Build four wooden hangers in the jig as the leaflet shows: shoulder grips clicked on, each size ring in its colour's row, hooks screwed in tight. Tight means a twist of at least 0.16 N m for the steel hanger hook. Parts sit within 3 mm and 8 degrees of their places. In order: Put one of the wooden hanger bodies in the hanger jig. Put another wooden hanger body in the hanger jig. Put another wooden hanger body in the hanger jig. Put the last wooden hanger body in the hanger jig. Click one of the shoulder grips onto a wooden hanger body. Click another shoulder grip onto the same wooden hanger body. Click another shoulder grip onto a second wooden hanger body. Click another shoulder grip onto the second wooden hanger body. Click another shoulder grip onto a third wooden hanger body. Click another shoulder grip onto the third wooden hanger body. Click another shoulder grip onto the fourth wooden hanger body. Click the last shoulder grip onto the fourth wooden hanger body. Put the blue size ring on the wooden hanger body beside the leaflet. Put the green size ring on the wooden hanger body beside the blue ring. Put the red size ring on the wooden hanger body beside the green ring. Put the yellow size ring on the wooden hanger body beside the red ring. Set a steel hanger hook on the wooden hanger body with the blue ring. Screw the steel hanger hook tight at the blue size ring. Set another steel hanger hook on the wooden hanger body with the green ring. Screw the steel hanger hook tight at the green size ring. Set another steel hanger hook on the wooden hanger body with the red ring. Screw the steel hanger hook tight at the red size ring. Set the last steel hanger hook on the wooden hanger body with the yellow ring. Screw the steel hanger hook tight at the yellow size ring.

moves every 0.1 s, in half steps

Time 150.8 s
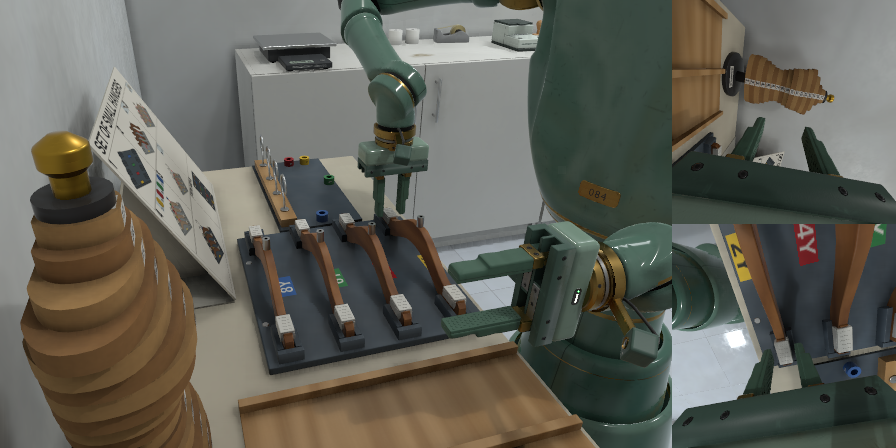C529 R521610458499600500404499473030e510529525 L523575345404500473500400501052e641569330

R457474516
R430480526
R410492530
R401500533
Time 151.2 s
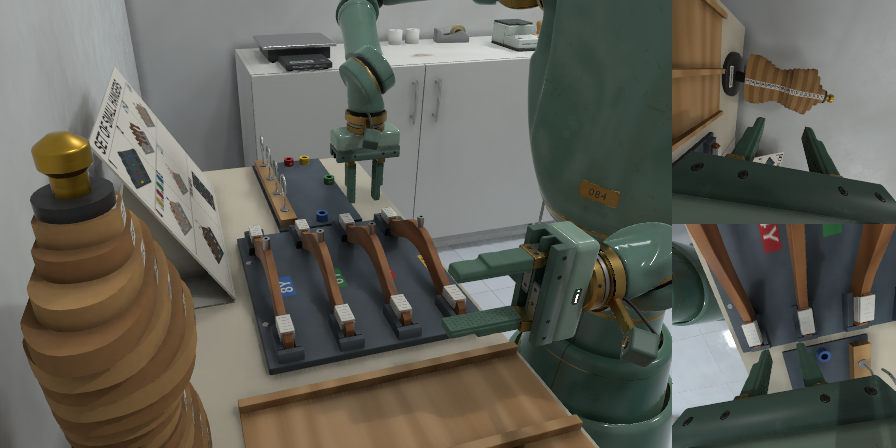C529 R507606463500600500404500473035e513524530 L523575345404500473500400501052e641569330

R407504532
R426510525500500500500
R457518516
R481522507
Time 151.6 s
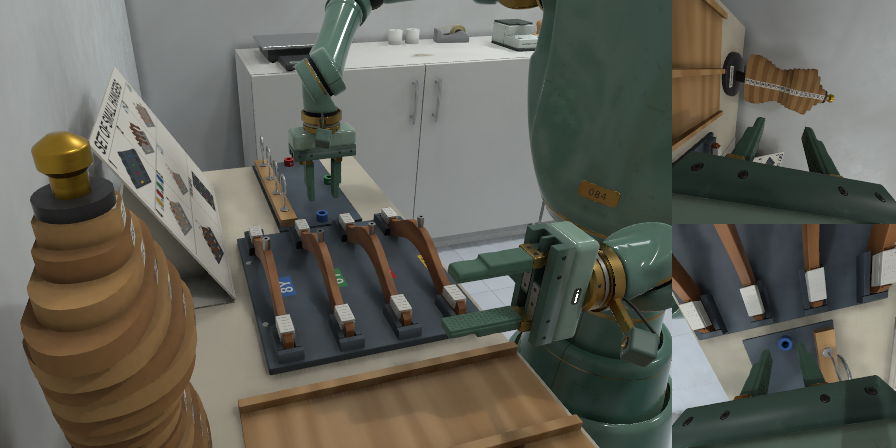C529 R491608468500600499404500473035e513524530 L523575345404500473500400501052e641569330

R495518503
R500512500
hold
hold
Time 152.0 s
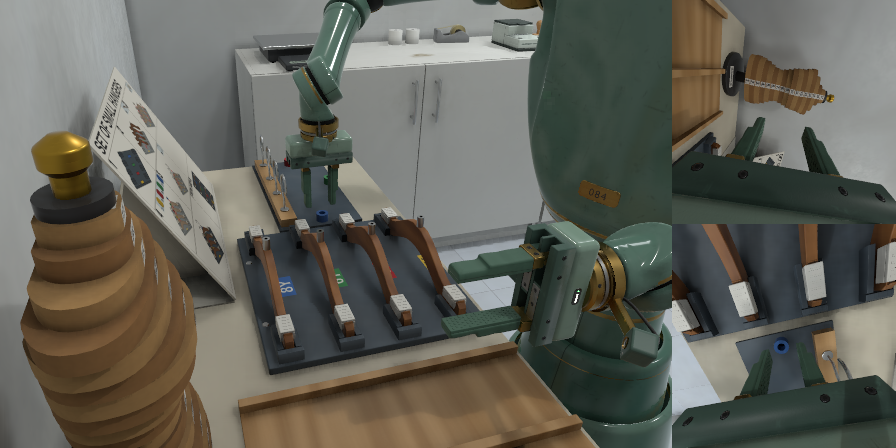C529 R490612469500600500404500473035e513525529 L523575345404500473500400501052e641569330

hold
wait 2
R503506501500498500500
R505514502
R505522502
